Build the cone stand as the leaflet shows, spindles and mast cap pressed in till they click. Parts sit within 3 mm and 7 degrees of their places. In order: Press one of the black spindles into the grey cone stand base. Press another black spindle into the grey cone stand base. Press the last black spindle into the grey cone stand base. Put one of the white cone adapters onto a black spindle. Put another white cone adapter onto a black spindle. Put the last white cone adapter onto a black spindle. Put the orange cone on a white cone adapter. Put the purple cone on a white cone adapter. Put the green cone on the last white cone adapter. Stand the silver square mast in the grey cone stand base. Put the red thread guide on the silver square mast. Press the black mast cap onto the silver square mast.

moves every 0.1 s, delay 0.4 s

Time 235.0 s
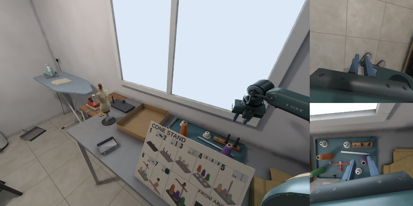C531 R606600370515594531591500458034e623549284 L415744208494597522566488574015e436618190

hold
hold
hold
R501508504
R504518508
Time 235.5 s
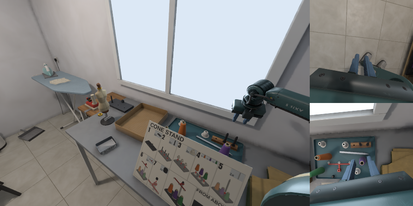C531 R606600369515594530591499458034e624549282 L415744208494597521566488574015e436618189

R506531514
R507541519
R508548522
R509548523501500500500
R508543521
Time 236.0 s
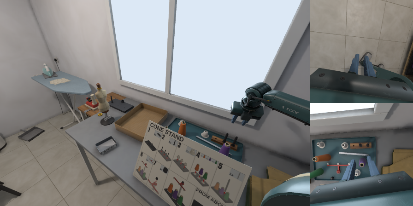C531 R607605372515594530591499458034e624551284 L415744208494597521566488574015e436618189

R507538517
R506528513
R504518509
R502509504
R501502501
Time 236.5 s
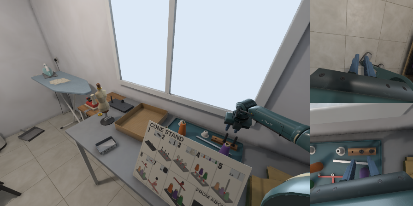C531 R611629383514594530591500458034e616567291 L415744208494597521566488574015e436618189

hold
hold
hold
hold
R500499501
hold
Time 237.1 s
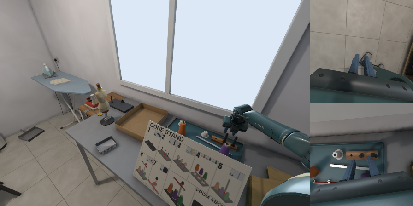C531 R612636386514594531591500458034e611572295 L415744208494597521566488574015e436618189

R499500501
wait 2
R501509501
R501520503
R501528504
R502530505
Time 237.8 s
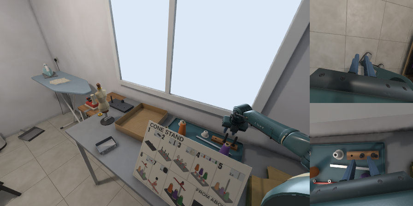C531 R612635386514594531591500458034e611572295 L415744208494597521566488574015e436618189

R502525504500501499500
R502518502
R501509501
hold
hold
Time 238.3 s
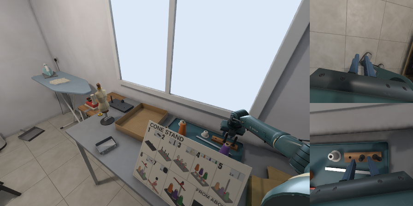C531 R612646388514594531591500458034e606577298 L415744208494597521566488574015e436618189

R500499500500500500466
hold
hold
hold
hold
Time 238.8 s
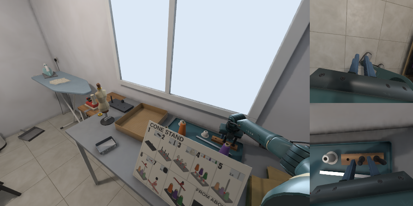C531 R613651389515594531590499457034e604579299 L415744208494597521566488574015e436618189

hold
hold
hold
R500493500
R500485500
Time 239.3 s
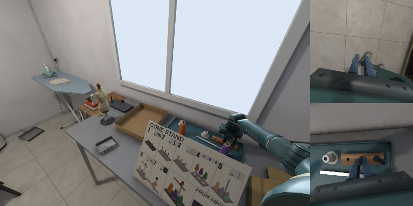C531 R613650389515594531590499457011e604579299 L415744208494597521566488574015e436618189

R499474497
R497466493
R495459488
R493455484500500501500
R492454483
R492454482
